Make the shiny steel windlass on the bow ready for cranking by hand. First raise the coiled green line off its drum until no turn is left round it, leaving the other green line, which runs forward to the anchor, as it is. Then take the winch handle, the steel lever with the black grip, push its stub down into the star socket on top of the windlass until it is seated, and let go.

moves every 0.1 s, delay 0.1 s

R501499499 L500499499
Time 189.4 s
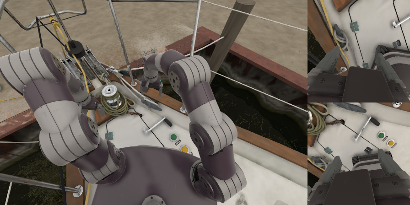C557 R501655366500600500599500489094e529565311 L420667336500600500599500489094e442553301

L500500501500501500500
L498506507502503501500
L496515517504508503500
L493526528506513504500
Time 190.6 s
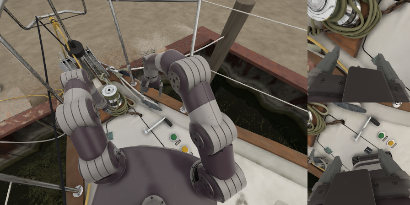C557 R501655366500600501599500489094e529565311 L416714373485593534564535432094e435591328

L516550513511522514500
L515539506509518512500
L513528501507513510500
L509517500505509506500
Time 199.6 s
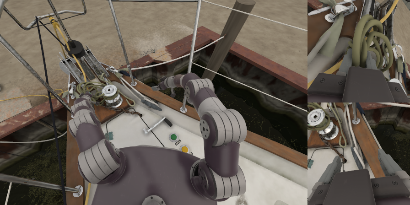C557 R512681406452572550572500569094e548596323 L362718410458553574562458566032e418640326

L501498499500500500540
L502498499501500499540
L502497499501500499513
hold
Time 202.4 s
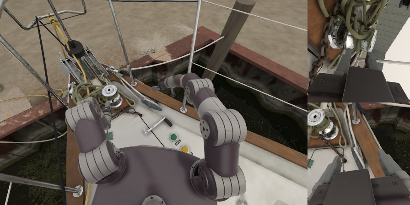C557 R512681406452572550572500569094e548596323 L413722387481535592494406534039e429633326

hold
hold
hold
hold
L499502504497502499488
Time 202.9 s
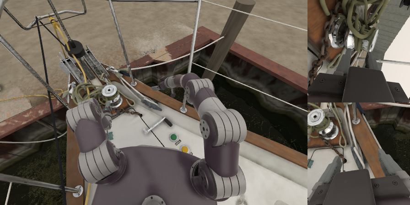C557 R512681406452572550572500569094e548596323 L414723387482534592493406534039e429634325

L499506509494504496500
L498509514492507493500
L498512516489509492500
L497514517488510492500
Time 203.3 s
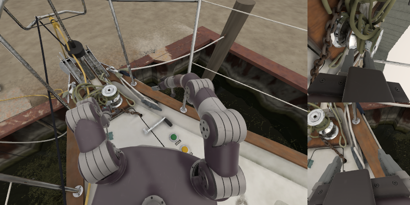C557 R512681406452572550572500569094e548596323 L413726391489541590490409540027e427633326

L496513517488510492500
L494511514489509492500
L490508512491507494500
L487505509494504497500
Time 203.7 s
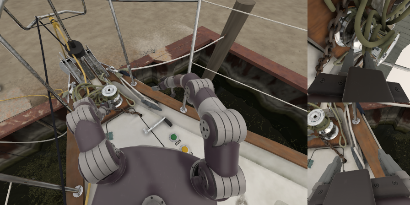C557 R512681406452572550572500569094e548596323 L411732398507556583486418556027e422635327

L485502506
L482501505
L482501504
L485500503
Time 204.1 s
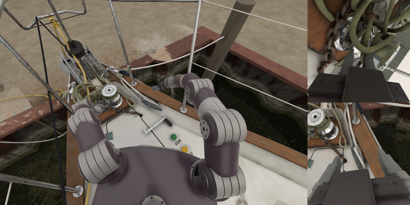C557 R512680406452572550572500569094e548596323 L405734401512560579486422561027e419639326

L489499502
L495499501
hold
L500499500
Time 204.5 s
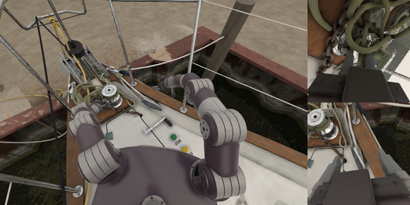C557 R512680406452572550572500569094e548596323 L400734402512560579486422561027e418642324

hold
hold
hold
hold
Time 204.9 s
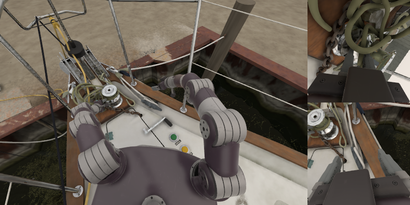C557 R512681406452572550572500569094e548596323 L400734403511560579486422561027e418643324

L501501503
L502503506
L503504506
L502502505
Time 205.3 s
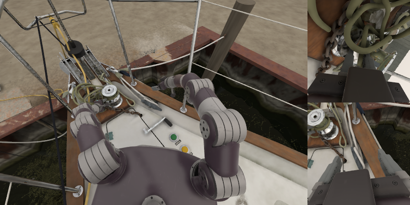C557 R512681406452572550572500569094e548596323 L400735404511560579486422561027e418645324

L502502506
L502501506500500500474
R500499499 L503501506
L503501506
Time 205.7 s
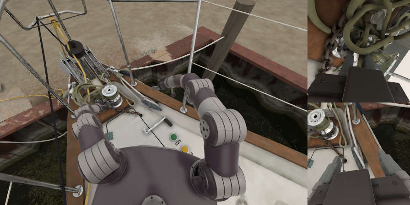C557 R512680406452572550572500569094e548597323 L400737405512559580486422561024e419648324

L505505503
hold
R500500500
hold
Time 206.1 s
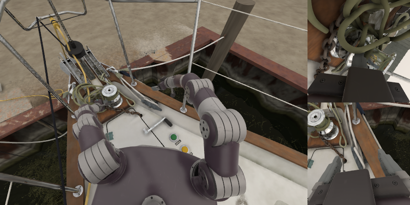C557 R512680407452572550572500569094e547597323 L399736406512559580486421560000e418648324

hold
hold
hold
hold
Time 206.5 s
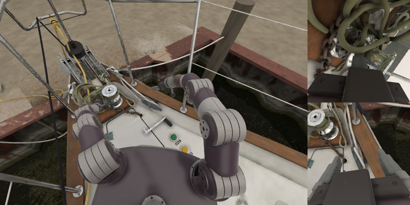C557 R512680407452572550572500569094e547597324 L399736406512559580486421560000e418648324

L502502499500500500520
L498499496499500500500
L496500498497497500500
R501498499 L493499503495495500500
L495502504496496500500
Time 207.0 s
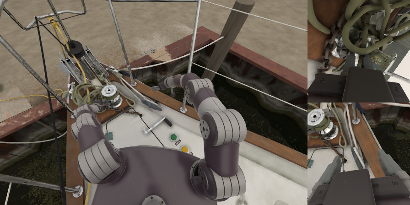C557 R512680406452572550572500569094e548596323 L398736405511560579485422561020e418646324

R500499499 L498503505
L502504505
R501500500 L505504506
R501500500 L510503503501503501500
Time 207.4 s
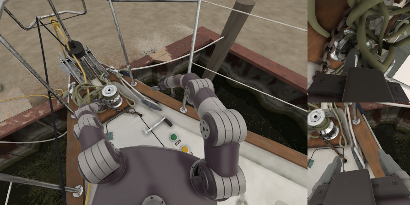C557 R512680406452572550572500569094e547596323 L396737406509563577483424563021e419649324

L516501500502507502500
L522501499503509502500
L523501499503509501500
L519502500502507500500
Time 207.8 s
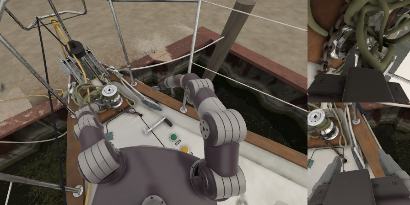C557 R512680407452572550572500569094e547597323 L398736407513560579488422561021e419649324

L514503502
hold
hold
L509504502
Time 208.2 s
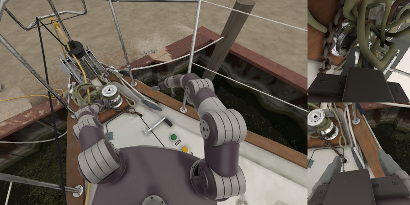C557 R512680407452572550572500569094e547597323 L401736406516558580491420559020e419649324

L506502501498501502500
L499498499496501504500
L493495499495500507500
L487495504495498509500
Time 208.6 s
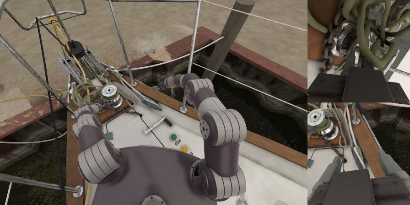C557 R512680407452572550572500569094e548597323 L400735405516559579493421561020e418647324

L487496507495498510500
R500499499 L490499506496498509500
L494501506497498507500
L499504507
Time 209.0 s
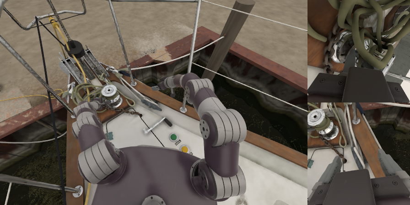C557 R512680406452572550572500570094e548596323 L395735407506566575501425566020e419644326

L501504506
L504504504
hold
R500500499
